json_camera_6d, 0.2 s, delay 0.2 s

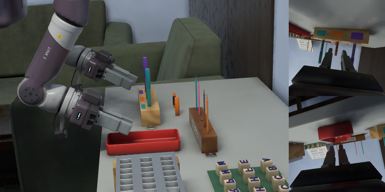R -43 69 1109, 92 38 10, 3 -32 95, 16. L -40 -40 1346, 89 44 -14, 29 -31 91, 30. Base. Camera 466, -6 -95 -31
{"right": {"position": [-0.043, 0.069, 1.109], "rotation": [-0.391, 0.870, 0.300, 0.026, -0.315, 0.949], "gripper": 0.016}, "left": {"position": [-0.040, -0.040, 1.346], "rotation": [-0.357, 0.843, 0.403, 0.291, -0.309, 0.905], "gripper": 0.030}, "base": [0.000, 0.000, 0.000]}

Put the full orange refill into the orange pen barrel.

{"right": {"position": [-0.042, 0.051, 1.103], "rotation": [-0.525, 0.804, 0.279, 0.027, -0.312, 0.950], "gripper": 0.020}, "left": {"position": [-0.040, -0.040, 1.346], "rotation": [-0.357, 0.843, 0.403, 0.291, -0.309, 0.905], "gripper": 0.030}, "base": [0.000, 0.000, 0.000]}
